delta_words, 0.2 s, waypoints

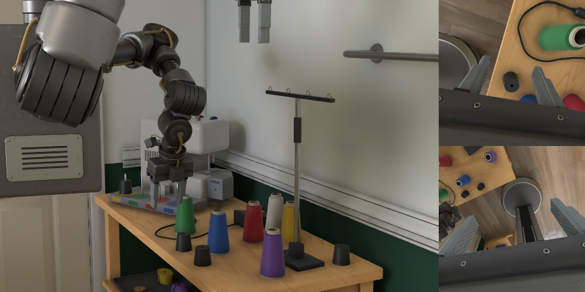R 68 5 1311, 0 100 0, 27 0 -96, 110. L -135 424 1637, -12 96 25, 85 -3 53, 63. Base. Camera 544, 0 17 99, 100 0 0

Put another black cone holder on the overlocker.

R right 0 L right 31 up 3 near 54 tipaway 1 tipleft 2
